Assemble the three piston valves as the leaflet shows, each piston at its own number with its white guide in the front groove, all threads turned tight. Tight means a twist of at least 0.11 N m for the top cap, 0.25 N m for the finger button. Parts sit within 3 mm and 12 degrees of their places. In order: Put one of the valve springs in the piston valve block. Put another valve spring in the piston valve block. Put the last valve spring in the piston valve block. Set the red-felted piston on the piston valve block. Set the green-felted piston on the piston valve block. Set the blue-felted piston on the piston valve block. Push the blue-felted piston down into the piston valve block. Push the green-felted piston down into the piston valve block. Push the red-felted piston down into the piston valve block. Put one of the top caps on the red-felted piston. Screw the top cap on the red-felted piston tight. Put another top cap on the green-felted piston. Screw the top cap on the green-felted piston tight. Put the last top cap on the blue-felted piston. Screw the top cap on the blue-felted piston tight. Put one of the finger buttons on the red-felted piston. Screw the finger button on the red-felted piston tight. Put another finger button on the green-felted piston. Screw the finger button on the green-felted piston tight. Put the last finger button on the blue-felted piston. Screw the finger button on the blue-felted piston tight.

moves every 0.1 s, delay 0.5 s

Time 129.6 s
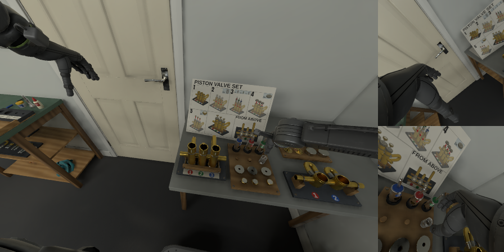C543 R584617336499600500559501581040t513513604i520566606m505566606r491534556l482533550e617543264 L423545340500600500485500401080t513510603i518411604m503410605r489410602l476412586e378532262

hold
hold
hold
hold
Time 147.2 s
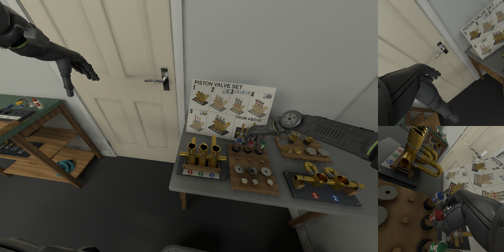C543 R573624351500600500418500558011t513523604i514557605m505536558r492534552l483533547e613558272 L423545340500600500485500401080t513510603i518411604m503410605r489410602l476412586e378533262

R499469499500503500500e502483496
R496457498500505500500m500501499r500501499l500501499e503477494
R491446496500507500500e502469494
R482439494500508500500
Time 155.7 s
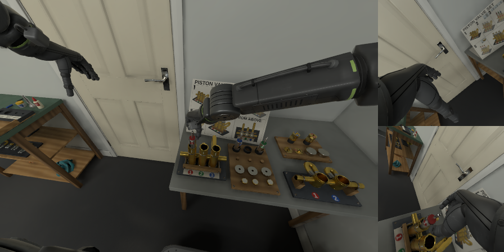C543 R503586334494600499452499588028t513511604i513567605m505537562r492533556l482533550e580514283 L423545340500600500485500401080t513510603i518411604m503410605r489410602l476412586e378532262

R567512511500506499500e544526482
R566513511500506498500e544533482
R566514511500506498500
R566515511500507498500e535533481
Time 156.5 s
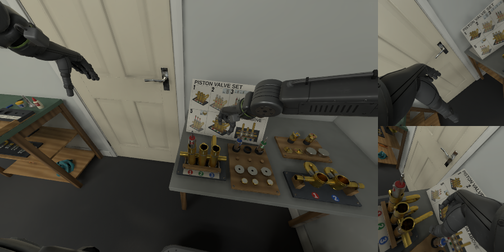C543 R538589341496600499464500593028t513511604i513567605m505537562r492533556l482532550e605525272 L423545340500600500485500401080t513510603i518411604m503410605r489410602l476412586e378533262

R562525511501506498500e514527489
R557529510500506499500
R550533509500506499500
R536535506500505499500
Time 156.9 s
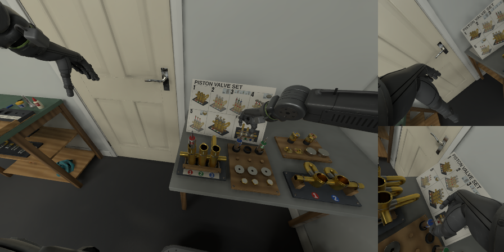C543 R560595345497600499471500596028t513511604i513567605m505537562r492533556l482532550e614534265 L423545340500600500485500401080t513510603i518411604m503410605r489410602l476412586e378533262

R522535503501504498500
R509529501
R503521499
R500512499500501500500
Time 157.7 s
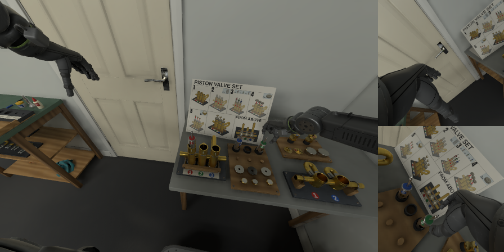C543 R588615351500600500482500598028t513511604i513567605m505537562r492533556l482532550e619547262 L423545340500600500485500401080t513510603i518411604m503410605r489410602l476412586e378533262

R501503499t500501500i500499500
R501508499t500509499i500491499r500501499
R501513499t500502500i500498500r500501500
R500514499t500507499i500494499
R498513498t500499501i500502501
R497511498
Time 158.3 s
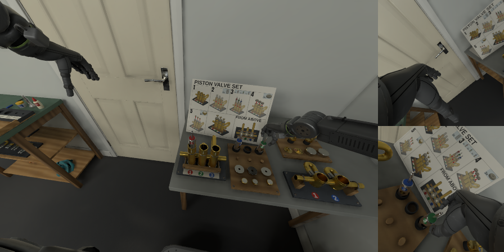C543 R588617351500600500483500598028t513511604i513567605m505537562r492533556l482532550e619548262 L423545340500600500485500401080t513510603i518411604m503410605r489410602l476412586e378533262

R496508498
R495505498t500499500e499507503
hold
R498501499500501500500
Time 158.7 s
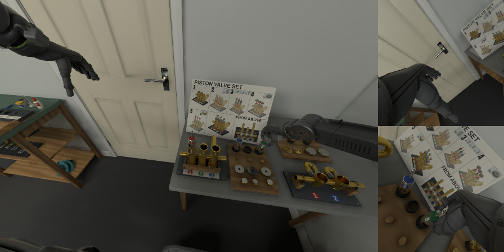C543 R588621351500600500483500598019t513517604i513562605m505537562r492534556l482532550e618550263 L423545340500600500485500401080t513510603i518411604m503410605r489410602l476412586e378533262

hold
hold
R500499499
hold
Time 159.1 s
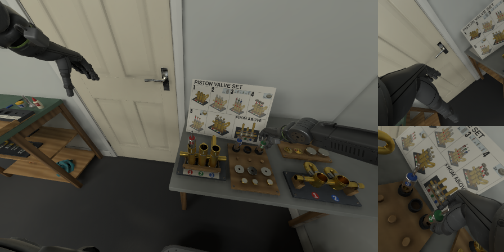C543 R587624350500600500482500598022t513515605i513564606m505537562r492534556l482532550e618551264 L423545340500600500485500401080t513510603i518411604m503410605r489410602l476412586e378533262

hold
hold
hold
R499499499
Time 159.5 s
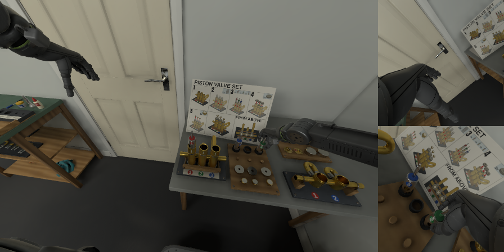C543 R586624350500600500483500599022t513515605i513564606m505537562r492534556l482532550e618552264 L423545340500600500485500401080t513510603i518411604m503410605r489410602l476412586e378533262

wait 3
Rt500503500i500496500
Rt500505500i500494500
Rt500505500i500494500
Rt500505500i500493500
Rt500504500i500493500
Rt500503499i500495498
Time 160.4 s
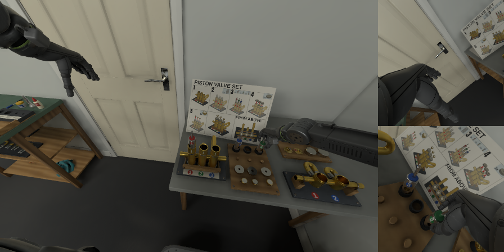C543 R586624350500600500483500599022t513516605i513563606m505537562r492534556l482532550e618552264 L423545340500600500485500401080t513510603i518411604m503410605r489410602l476412586e378533262

Rt501511497i501488496m500500499r500500498l500501499
Rt502519494i503482493m500500497l500500498
Rt502522493i503480493r500500497
Rt502522493m500500497l501500498
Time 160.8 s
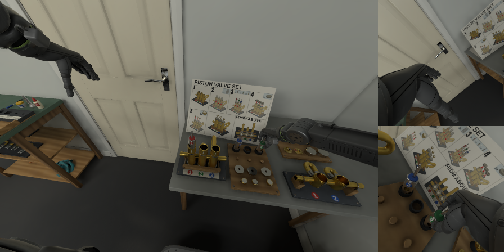C543 R586624350500600500483500599014t513520605i513557606m505537562r492534556l482532550e618552264 L423545340500600500485500401080t513510603i518411604m503410605r489410602l476412586e378533262

Rm500500497r500500498l501500498
R500496499r500500498
R500493499m500500497r500500498l500500498
R500488499
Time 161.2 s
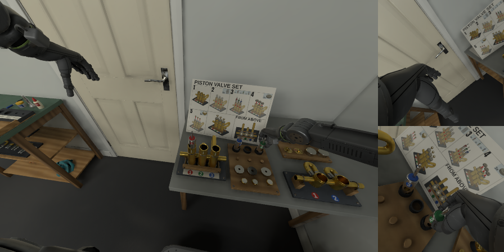C543 R586624350500600500483500599012t513521604i513556605m505537560r492534554l482533548e618552264 L423545340500600500485500401080t513510603i518411604m503410605r489410602l476412586e378533262

R500484499m500500498r500500498l500500498
R499478499501499500500m500500498r500500498l500501498
R497472498501497500500
R489464496500496500500
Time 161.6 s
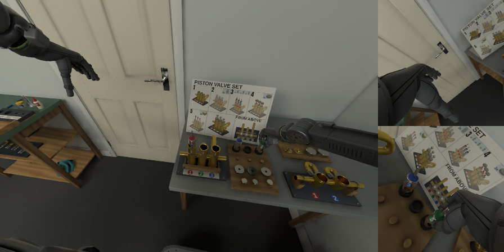C543 R586624350500600500483500599012t513521604i512556605m505537557r492534551l483533546e618552264 L423545340500600500485500401080t513510603i518411604m503410605r489410602l476412586e378533262

R479458493500494500500t501521494m500501499r500501499l500501499
R465455491500494500500e497480500
R455456488500493500500e494479504
R448460486500493500500e490479510
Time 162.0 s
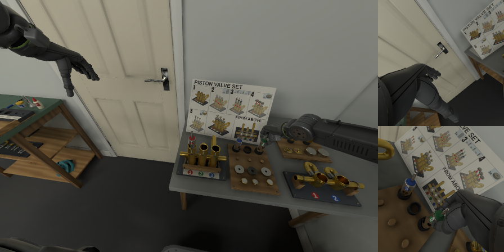C543 R586617350500600500482500598012t513521604i512556605m505537554r492534549l482534544e619550262 L423545340500600500485500401080t513510603i518411604m503410605r489410602l476412586e378533262

R444465485499493500500t502521493r499501499l500501500e489481512
R441469484500493500500e486481515
R440472484500493500500e483481518
R439475483500493500500e481480519
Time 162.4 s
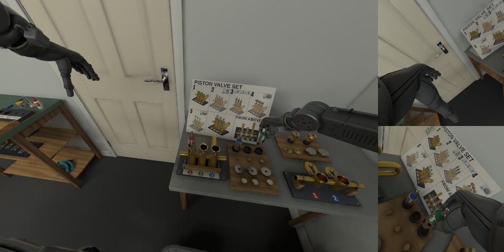C543 R576603348500600501476499597013t512521604i512556605m505538553r492535548l482535543e618544261 L423545340500600500485500401080t513510603i518411604m503410605r489410602l476412586e378533262

R438478483500493501500
R437480483500493501500
R437483483500493501500
R439486484500493500500e469483525
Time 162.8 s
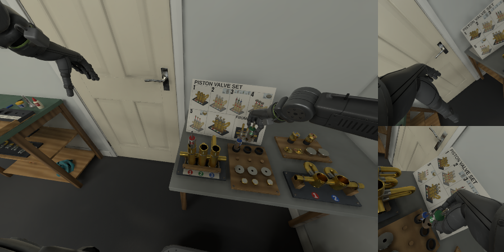C543 R557592343501600501468500595013t512522604i512556605m505538553r491536547l482535543e615537265 L423545340500600500485500401080t513510603i518411604m503410605r489410602l476412586e378533262

R442489484500493500500e468485524
R450494486500493500500e470488521
R459499488500493501500e477495517
R474508492500494501500e484501513
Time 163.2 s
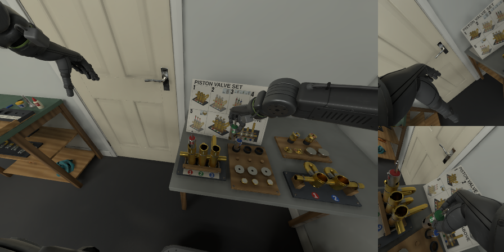C543 R536586338500600500461500592013t512522604i512556605m505538553r491536547l482535543e607531273 L423545340500600500485500401080t513510603i518411604m503410605r489410602l476412586e378533262

R486514495500495501500
R495517497
R500515498
R501510498
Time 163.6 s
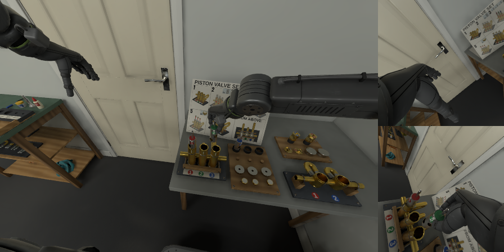C543 R518583333501600500453500588012t513522604i512556605m505538553r491536547l482535543e597526280 L423545340500600500485500401080t513510603i518411604m503410605r489410602l476412586e378533262

hold
hold
hold
hold
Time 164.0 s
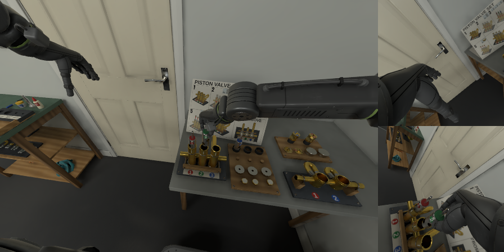C543 R514588332500600500449500586012t512522604i512556605m505538553r491536547l482535543e594529283 L423545340500600500485500401080t513510603i518411604m503410605r489410602l476412586e378532262

hold
hold
hold
R502499499
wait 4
R499500498499501502500t502528489i505472488
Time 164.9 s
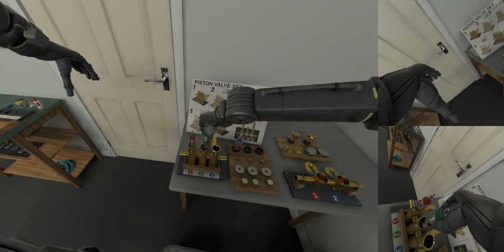C543 R514590332500600500449500586012t512522604i512556605m505538553r491536547l482535543e595529283 L423545340500600500485500401080t513510603i518411604m503410605r489410602l476412586e378533262

R498500498498503503500t502529488i505471487
R499500499498504505500
R502500500498504505500t503529488r500501499
R503501500
hold
R501502499t507528488i503470486
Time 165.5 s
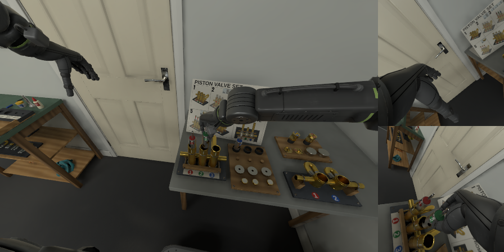C543 R514590332499600500450500586012t512522604i513556605m505538553r491536547l482535543e595530283 L423545340500600500485500401080t513510603i518411604m503410605r489410602l476412586e378533262

R501503499
R500504499t508529488
R501505498
R501506498
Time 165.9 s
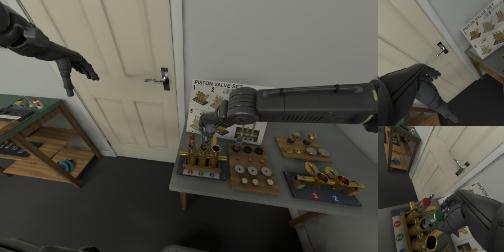C543 R514590332494600498453499588011t509523604i515556605m505538553r491536547l482536543e596531283 L423545340500600500485500401080t513510603i518411604m503410605r489410602l476412586e378533262

R501507498
R501506499
R501505499t507529488
R501503499
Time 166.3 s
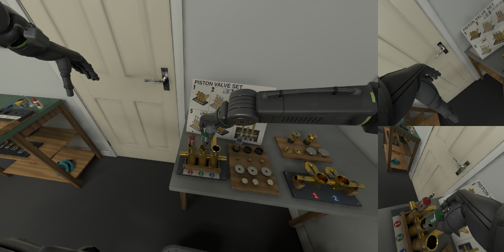C543 R514591333494600498453499588012t510522604i514556605m505538553r491536547l482536543e596532283 L423545340500600500485500401080t513510603i518411604m503410605r489410602l476412586e378533262

hold
hold
hold
R501500498500501500500
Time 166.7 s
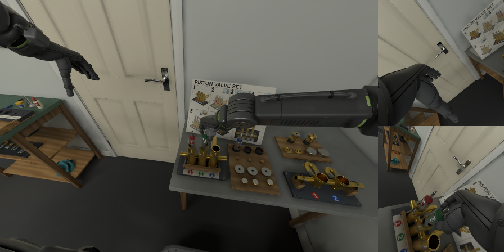C543 R514594332494600498453499588012t511522604i514556605m505538553r491536547l482536543e596533284 L423545340500600500485500401080t513510603i518411604m503410605r489410602l476412586e378533262

R501501498500503500500
R500503498
R500504499
R501505499
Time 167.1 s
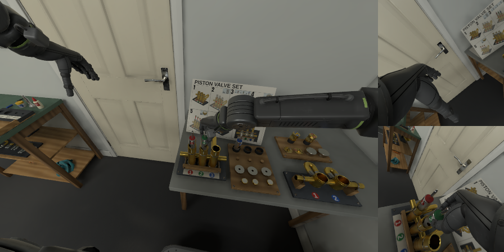C543 R514595332494600498453499588012t515522604i514556605m505538553r491536547l482536543e596534284 L423545340500600500485500401080t513510603i518411604m503410605r489410602l476412586e378533262

R501506499t502530487i505471487
hold
hold
R501500498
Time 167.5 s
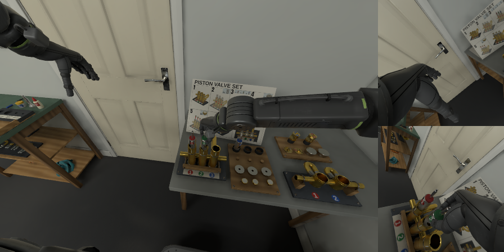C543 R514595332494600498456499590012t515522604i513556605m505538553r491536547l482536543e596534284 L423545340500600500485500401080t513510603i518411604m503410605r489410602l476412586e378533262

hold
hold
Rt500515495i503484495
Rt500499500i500499500
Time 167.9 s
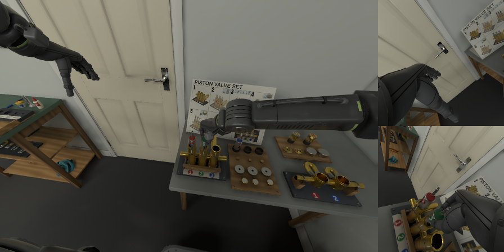C543 R514597333494600498456499590012t515522604i512556605m505538553r491536547l482536543e596535285 L423545340500600500485500401080t513510603i518411604m503410605r489410602l476412586e378533262

Ri500501500
Rt500499500i500501500
R501500499t500499500i500501500
Rt500498500i500502500
Rt499492500i500508500m500499503r500499503l500498502
Rt498492500i500509499m500499506l500499502
Ri500506499m500498506r500498506l501498505
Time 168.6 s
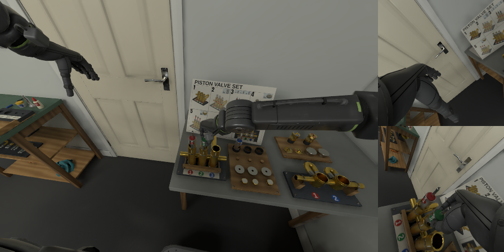C543 R514597332494600498456499590016t515520604i512559606m505538553r491536547l482536543e596535285 L423545340500600500485500401080t513510603i518411604m503410605r489410602l476412586e378533262

Rm500500505r500500503l500499502
Rm500500504r500501503
Rt499500500r500500502l500500501
Rr500500502
hold
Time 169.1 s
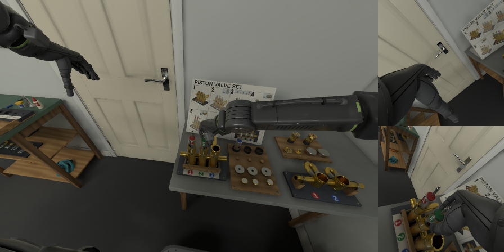C543 R514597332494600498456500590026t514512604i512567605m505536558r491535550l482534545e596535285 L423545340500600500485500401080t513510603i518411604m503410605r489410602l476412586e378533262

R501494498r500500501l501500501
R500486498r500499501l500500501e499490497
R500475499500499500500l500500501e499485495
R500468499500496500500l500500501e501483493
R503468500501492500500e504487491
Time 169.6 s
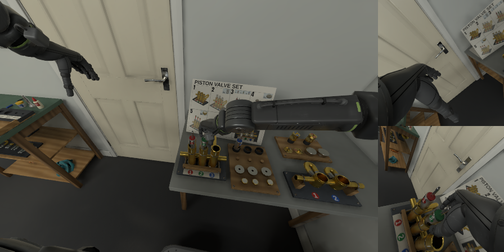C543 R514597333494600498456499590027t513512604i512567605m505536562r491535554l482533548e596535285 L423545340500600500485500401080t513510603i518411604m503410605r489410602l476412586e378533262

R507475502501488500500l501500501
R517486506501485499500
R529496512501484499500
R542506518501484499500
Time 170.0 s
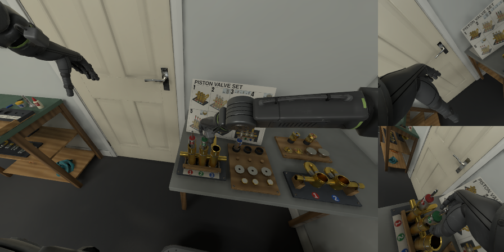C543 R514592332494600498455500589027t512512604i512567605m505536562r491534555l482533549e596531283 L423545340500600500485500401080t513510603i518411604m503410605r489410602l476412586e378532262

R552513523501483499500
R557519525501483499500
R559523526502483498500
R558527526502483498500e513529494
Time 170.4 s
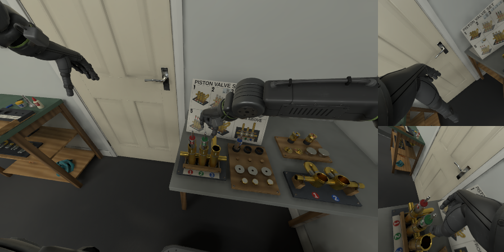C543 R517585334495600498443499582027t512512604i512567605m505536562r491534555l482533550e600531280 L423545340500600500485500401080t513510603i518411604m503410605r489410602l476412586e378532262

R556531525502483498500
R552535523502483498500
R546540521502483499500
R536543516501485499500
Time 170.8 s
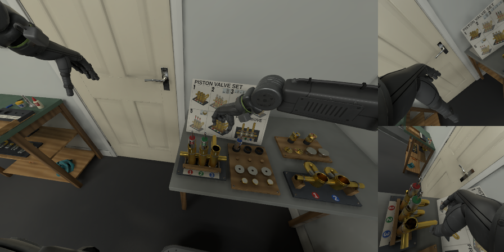C543 R534589342497600498428499570027t512512604i512567605m505536562r491534555l482533550e607541276 L423545340500600500485500401080t513510603i518411604m503410605r489410602l476412586e378532262

R524543510501487499500
R512536504501491499500
R505527500
R501517499
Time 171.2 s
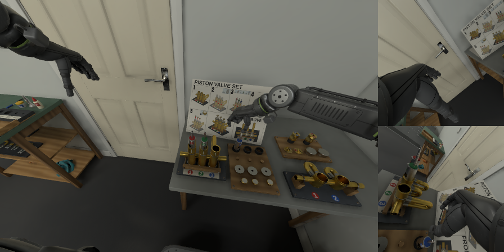C543 R552600351499600499416499555027t512512604i512567605m505536562r491534555l482533550e609551276 L423545340500600500485500401080t513510603i518411604m503410605r489410602l476412586e378533262

R500509498501500499500
R500503499
hold
hold
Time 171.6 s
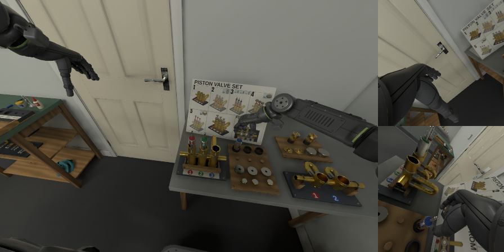C543 R560614354499600499409499542027t512512604i512567605m505536562r491534555l482533550e607560278 L423545340500600500485500401080t513510603i518411604m503410605r489410602l476412586e378533262

hold
hold
hold
hold
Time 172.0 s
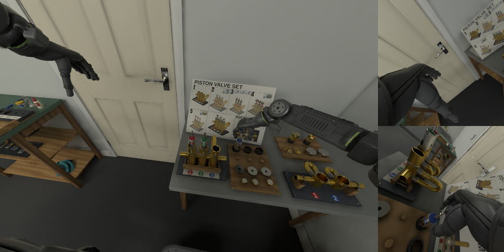C543 R560617354500600500409500542027t512512604i512567605m505536562r491534555l482533550e607561278 L423545340500600500485500401080t513510603i518411604m503410605r489410602l476412586e378533262

R500499498
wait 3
R500504500500499500500t500503500i500498500e497500503
R500509501t501504500i501496500e496502503
R500513501500498500500t501514498i502487499m500500498r500500499l500500499
R501514499t500502500i500498500m500500501r500500501l500500501
R500514497t500512498i501488498m500500499r500500499l500500499
